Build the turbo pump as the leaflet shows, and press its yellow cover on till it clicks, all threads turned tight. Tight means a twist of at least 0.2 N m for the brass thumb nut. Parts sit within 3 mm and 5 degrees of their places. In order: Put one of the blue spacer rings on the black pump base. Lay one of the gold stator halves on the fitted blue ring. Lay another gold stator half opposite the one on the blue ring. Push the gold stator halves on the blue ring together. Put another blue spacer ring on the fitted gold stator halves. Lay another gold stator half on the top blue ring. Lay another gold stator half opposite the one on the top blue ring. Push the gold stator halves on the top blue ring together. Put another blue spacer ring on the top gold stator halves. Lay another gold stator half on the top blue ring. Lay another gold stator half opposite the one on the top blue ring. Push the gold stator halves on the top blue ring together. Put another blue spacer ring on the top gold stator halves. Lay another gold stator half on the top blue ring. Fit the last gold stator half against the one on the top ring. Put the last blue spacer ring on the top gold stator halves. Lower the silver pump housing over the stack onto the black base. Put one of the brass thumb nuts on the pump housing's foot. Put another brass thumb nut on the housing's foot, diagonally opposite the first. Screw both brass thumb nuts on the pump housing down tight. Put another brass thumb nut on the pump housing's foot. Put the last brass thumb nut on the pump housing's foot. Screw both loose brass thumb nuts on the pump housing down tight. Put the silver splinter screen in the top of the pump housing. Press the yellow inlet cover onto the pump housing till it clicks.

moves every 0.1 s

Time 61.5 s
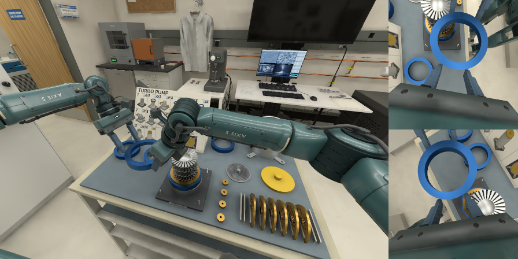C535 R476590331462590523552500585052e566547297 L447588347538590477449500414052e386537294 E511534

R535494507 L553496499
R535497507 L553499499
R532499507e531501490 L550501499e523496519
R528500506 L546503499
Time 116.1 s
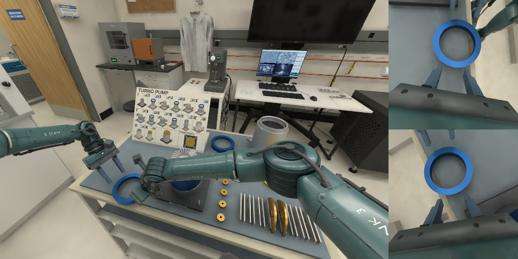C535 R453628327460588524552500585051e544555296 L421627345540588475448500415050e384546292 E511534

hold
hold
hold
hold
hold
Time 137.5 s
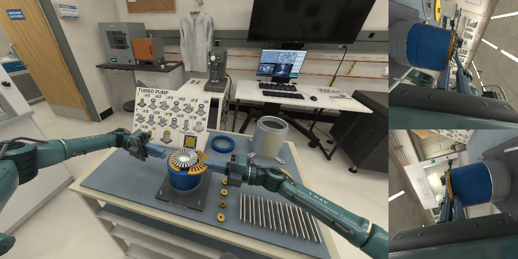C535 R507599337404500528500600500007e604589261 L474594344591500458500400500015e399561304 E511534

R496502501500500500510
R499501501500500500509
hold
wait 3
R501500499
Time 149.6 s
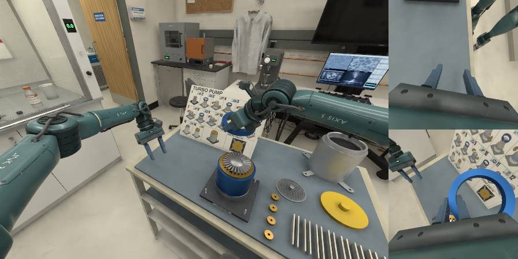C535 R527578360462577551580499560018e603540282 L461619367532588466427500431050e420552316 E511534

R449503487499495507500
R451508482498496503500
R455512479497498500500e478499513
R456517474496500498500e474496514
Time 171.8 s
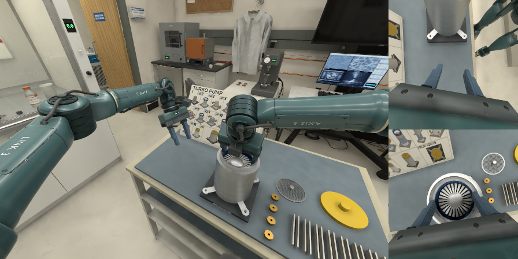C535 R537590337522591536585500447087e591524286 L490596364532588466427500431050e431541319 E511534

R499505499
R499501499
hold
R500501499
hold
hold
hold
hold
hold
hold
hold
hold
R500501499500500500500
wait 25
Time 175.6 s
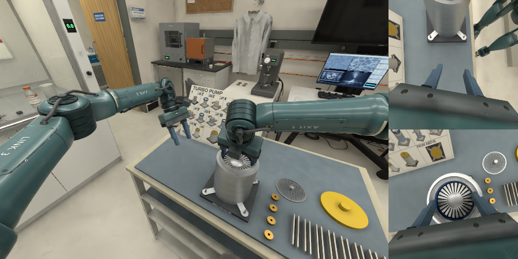C535 R537591337522591536585501447087e591525287 L490596364532588466427500431050e431541319 E511534

hold
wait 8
R500501499500500500485 L502500495500498500488
L504500489501495501500
L507500478502491502500e475489494
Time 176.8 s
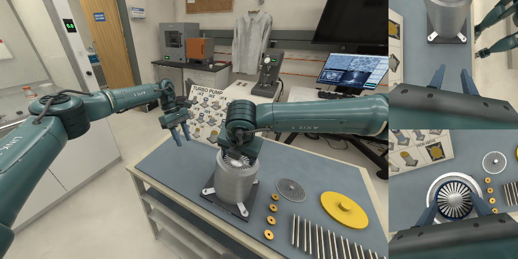C535 R537591337522591536585501447072e591525287 L491596360533589469431500428038e428541319 E511534

R500499500 L511500468503488502500e469487491
R500492500 L514500460504484502500
R501484500 L515500455504482501500
R504474498 L516501452503481500500
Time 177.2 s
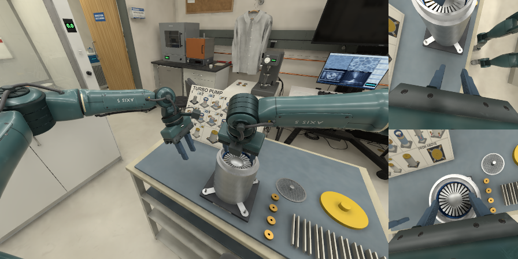C535 R537586337522591536585501447072e592523286 L497596342537591483451503413038e414535314 E511534

R509465496 L517500451502481500500
R519461493 L517500452502481499500
R530463490 L517501453503480498500
R538473486e532489472 L519503457502480498500
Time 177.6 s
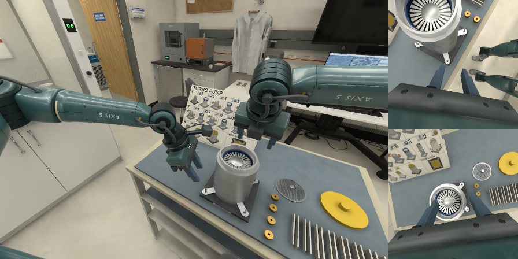C535 R547570333522591536585501447072e599517279 L504596321541591499479508403038e409529311 E511534

R543486485e534496470 L523505462502481497500
R543503486e533506471 L527509469502481496500
R541518486e531514473 L530513475502480496500
R534529489e526517477 L535516484501481495500
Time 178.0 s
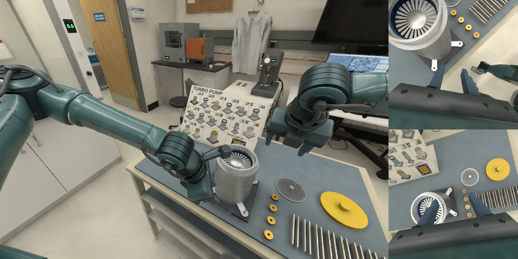C535 R565574327522591536585501447072e614519266 L516601308544589514508512401038e420526315 E511534

R527534491 L539519490501481493500
R518529494 L542522496502481492500
R510519497 L545524499502481492500
R504509499 L546525501502481491500e551538504
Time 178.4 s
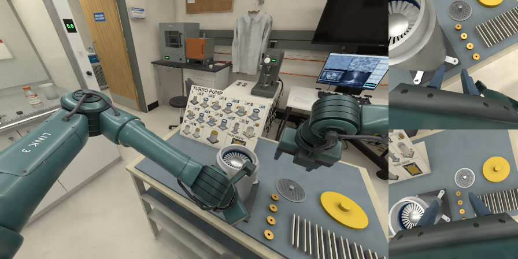C535 R572584324522591536585501447072e620526260 L535611306548583528536511407038e442539320 E511534

L546525502502482490500e547538498
R500500500 L545525501501483490500e543541493
L543524501501484490500e541539488
L538522502501485491500
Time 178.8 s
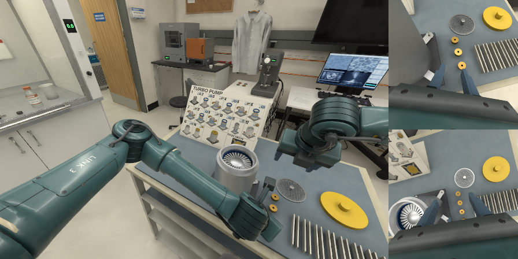C535 R572585324522591536585500447072e620526260 L555621306551575542559505420038e462556318 E511534

L532519502501488492500
L522513502501492494500
L512508502501495496500
L505504502
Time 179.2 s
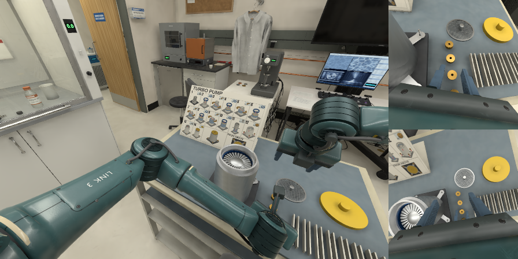C535 R572585324522591536585501447072e620526260 L564626306552571548568500427038e471566312 E511534

hold
hold
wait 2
L500506500
L500512500
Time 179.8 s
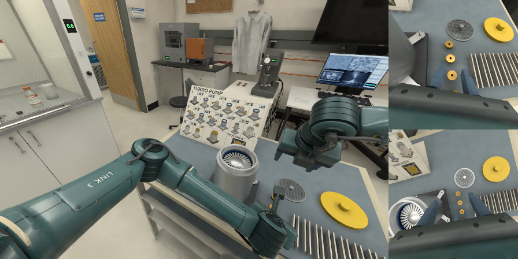C535 R572585324522591536585501447072e620526260 L564627306552571548568500427038e471567312 E511534

L500515499
L500513499500500500462
L500508499
hold
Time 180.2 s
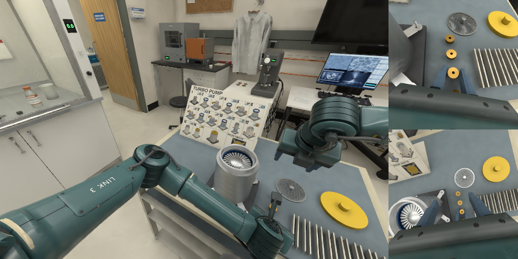C535 R572585324522591536585501447072e620526260 L564632306551571548568500427025e472570311 E511534

L500500500
hold
hold
L500498500
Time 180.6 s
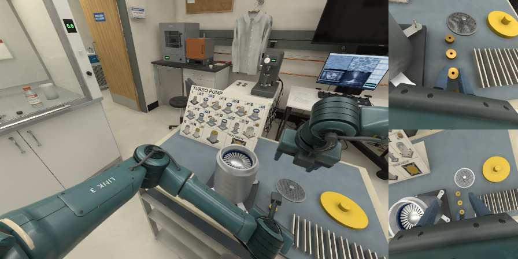C535 R572585324522591536585501447072e620526260 L564632306551571548568500427022e472570311 E511534

L500491500
L499482500499499499500e499488505
R501505500501500499500 L492473498495495496500e490485509
R501512501503500498466 L483465496490491494500e479489511
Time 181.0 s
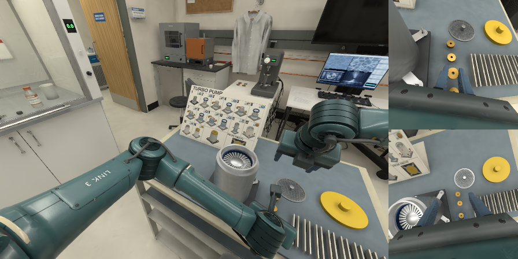C535 R572586324523590537585500447071e620526260 L561623305552571547572494431022e470566313 E511534

R502523502505500497500 L474465496487489493500e471492511
R504533503506500496500 L468467497486489493500
R505542503508500495500 L464474500489491494500
R505548503510500494500 L459480504492494496500
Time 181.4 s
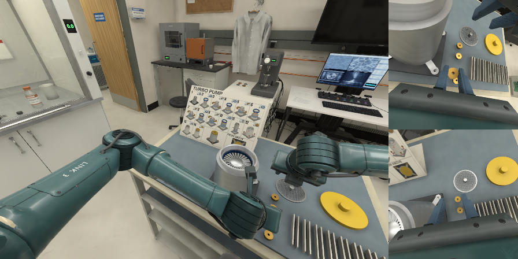C535 R574602325529584546585500447038e620533262 L547610305552575541579475444022e455563317 E511534

R505549503510500494500e496526510 L455487509495498499500e451490505
R505547504510500494500e494525511 L453493512498501501500e448487502
R505542504509500495500e493526510 L452496515501503501500e444487497
R504534502507500496500e494523508 L453498517502505502500e442486492
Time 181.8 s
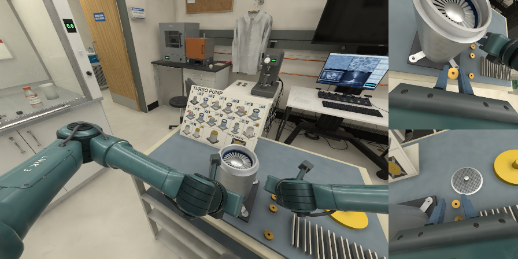C535 R576622327535574557585500447038e618545267 L526606310553575539578475443022e431558318 E511534

R503523501505500497500 L454499520503507503500e442484487
R502514501503500498500 L455500522503507503500e443483482
R501507501 L455501524504508503500e448483477
L457501526506509504500
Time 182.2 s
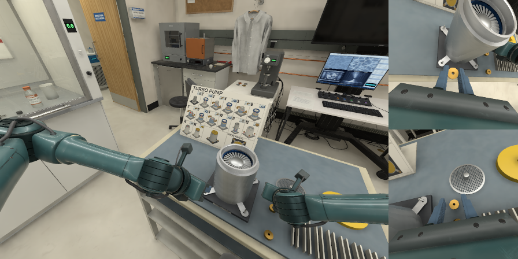C535 R577627327537571560585500447038e616549269 L506606320554575537572482433022e406550310 E511534

L458502529506508504500
L459503531507506503500
L460503532507503503500e471491475
L461502533507501503500e475491477
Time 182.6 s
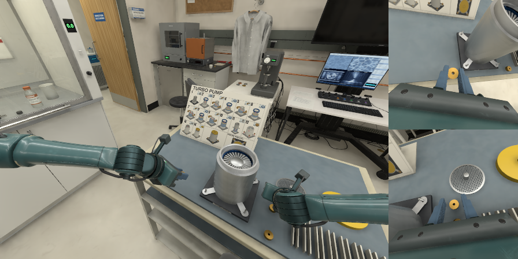C535 R577627327537571560585500447038e616550269 L489607334554574541567492426022e390546298 E511534

L464502531507499502500e481495480
L470502527506498501500
L480501519505499501500
L488500511503499501500
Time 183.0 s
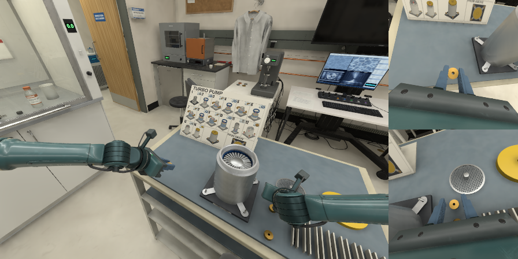C535 R577627327537571560585500447038e616550269 L477608345552571548568500427022e383545291 E511534

L494500505
hold
hold
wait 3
R499506501 L506502497500502500500
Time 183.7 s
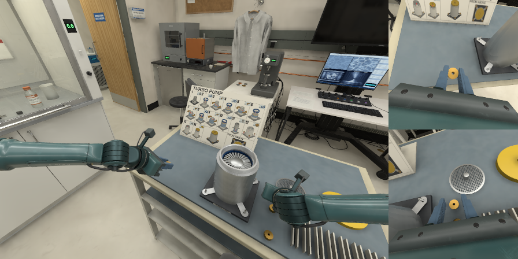C535 R577627327537571560585500447038e616550269 L476608345551571549569500427022e383545291 E511534

R499512501 L512505493500504500500
R500515501 L522509488499507500500
R499513501500500500462 L531513482499510501500e517504519
R499508501 L540516477500513501500e522508523
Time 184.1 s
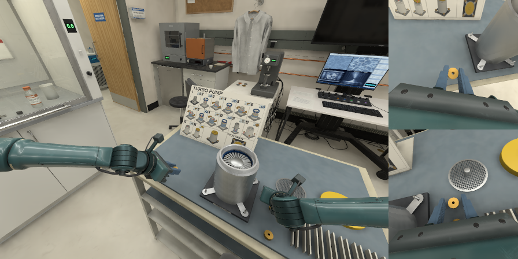C535 R577633327537571560585500447038e615553270 L486612340556572542561500420022e388546296 E511534

L543517474500515500500e527510524
L540516476500514499500
L533513480500511499500
L523509486500508499500
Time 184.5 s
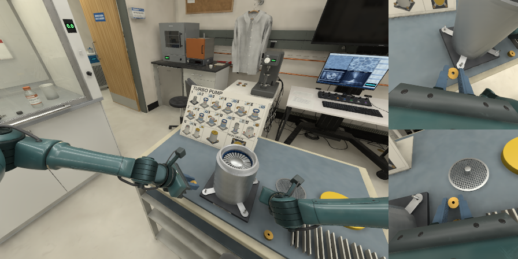C535 R577634328537571560585500447024e614554270 L503619330563571530543500410022e398552305 E511534

R500499500 L513505492500505499500
R500492500 L506502496
R500484500499498500500
R499483502494492499500
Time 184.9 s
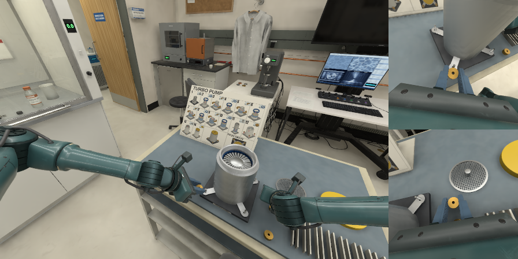C535 R577630327537571560585500448024e616552269 L506620327565571528539500408022e401553307 E511534

R497487505489485498500e506476496
R496493506485478499500e506475495
R495497506484474500500e506479493 Le499499500
R495499507485472500500e506489491
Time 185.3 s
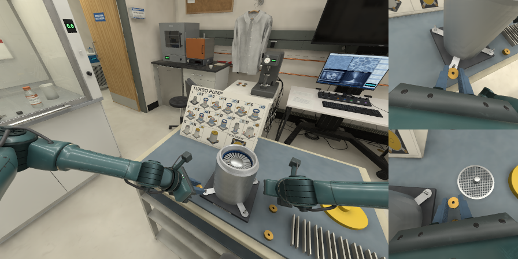C535 R575627330520583552597491477024e618542267 L506620327565570528539499408022e401553307 E511534

R495499507486471500500e505491493 Le501498501
R495498507488470502500e503493495
R495498507490469503500e504497494
R495500506492468504500
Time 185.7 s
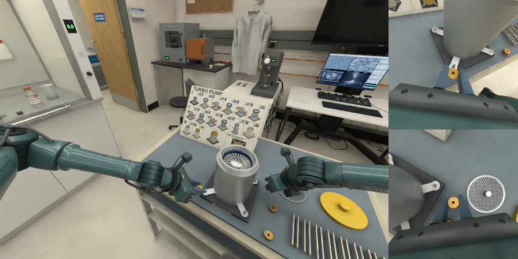C535 R573627333497592539597493523024e620539264 L506620327565571528539499408022e401553307 E511534

R494497508494468505500
R494496507496468506500
R494497506498468507500
R495497506500468508500
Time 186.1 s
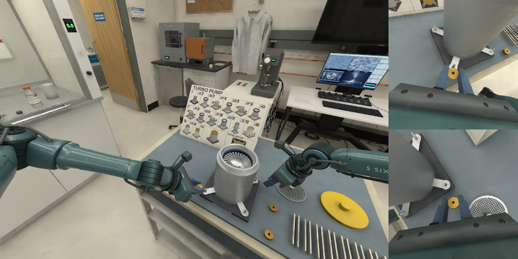C535 R571625336472593525575505566024e620541264 L506620327565571528540500408022e401552307 E511534

R495497506501468510500
R494497506503469511500
R494496506506470512500
R495495506508471513500
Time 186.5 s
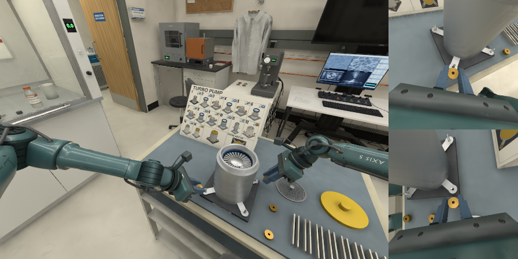C535 R568623339448585510536511593024e618551266 L506620327565571528540499408022e401552307 E511534

R496496506508473513500
R497497505508477511500
R497497504507483510500
R498497503505489507500
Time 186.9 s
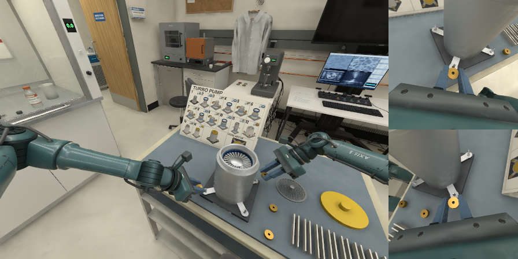C535 R567622341432573498501503600024e612558271 L506620327565571528540499408022e401552307 E511534

R499499502504493504500
hold
hold
R500500500500500500500
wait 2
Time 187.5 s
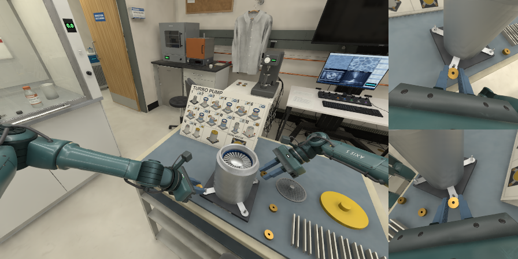C535 R567621342429571496495500600024e611560273 L506620327565571528540499408022e401552307 E511534

R496500500 L503500501
R493501499 L508501502
R488502499 L513502504
R485503498 L515503505
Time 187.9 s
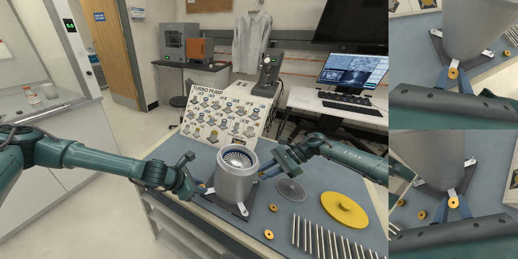C535 R563622342429571496495500600024e611560273 L509620329565571528540500408022e404553309 E511534

R488503499 L512503504
R494503499e498499503 L507503502
R497503500 L503504501501500500500
R499503501 L500504501
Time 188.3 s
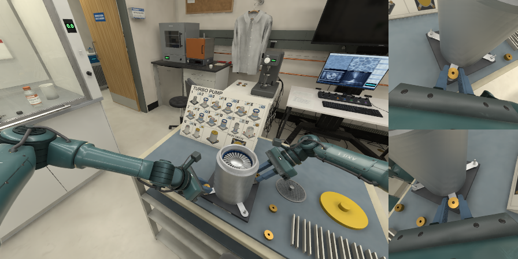C535 R560624341429571496495500600024e610560273 L513622330565570528539500408023e408556310 E511534

R499503501
R499501502 L499501502
R498499500 L498500500
R498499499 L498500498
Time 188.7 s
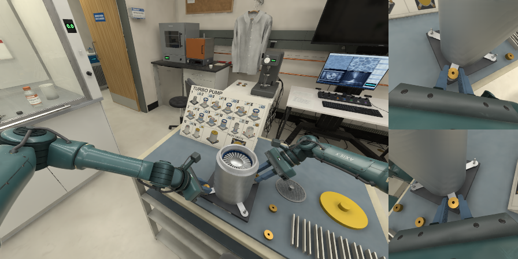C535 R559625342429571496495500600024e609561274 L513623330565570528539500408022e407556310 E511534

R500499498 L500500498
R501500497 L501500497
R502500498 L502500498
R503500500 L503500500
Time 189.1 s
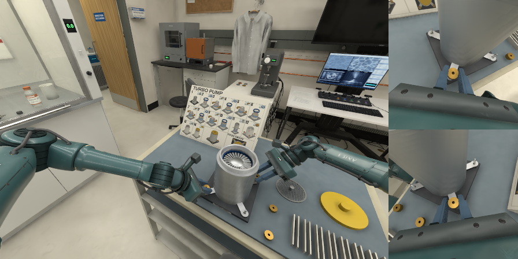C535 R560624341429571497495499600024e610561273 L513623329565570529540501408022e407557310 E511534

R502500501 L503499501
R501500502 L501499502
R499500503 L500499502
R498500502 L499499502
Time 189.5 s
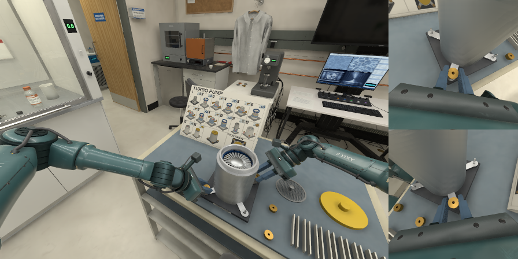C535 R560624342429571496494500600024e609561274 L513623330565571528540500408022e408556311 E511534

R499501501 L499500501500500500500
R500502499 L500502500
L501502499
hold
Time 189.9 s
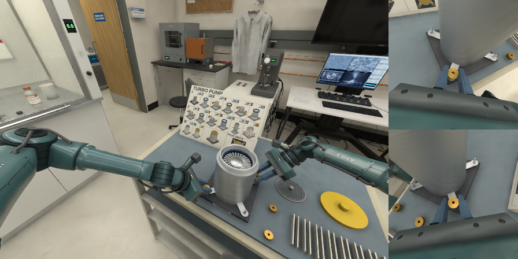C535 R560625341429571496495500600024e610561273 L513624330565571528540500408022e408557310 E511534

hold
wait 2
R500502500 L500502500
R500505500 L500505500e502500501
R500506500 L500506500
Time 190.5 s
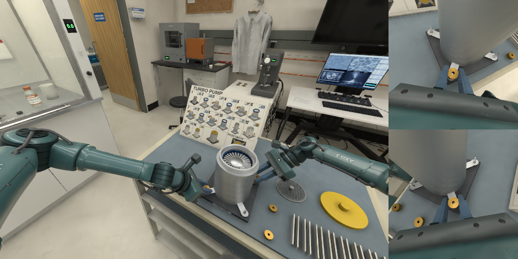C535 R560626341429571496495500600024e609562274 L513625330565571528540500408022e408557310 E511534

R500505501500500500510 L500505500500500500510
R500503501500500500503 L500503500500500500505
hold
hold
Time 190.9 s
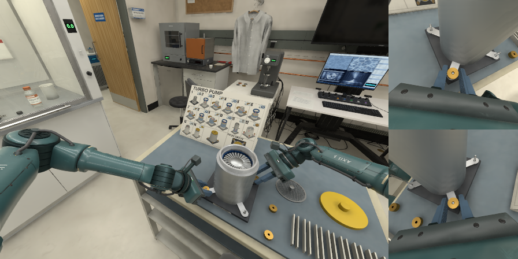C535 R560627342429571496494500600027e608563274 L513626330565571528540500408027e408558310 E511534

hold
R500501500500500503500 L500502500498500504500
R501502500500500507500 L499503499496500508500
R501503500499500508500 L495502495497500506500
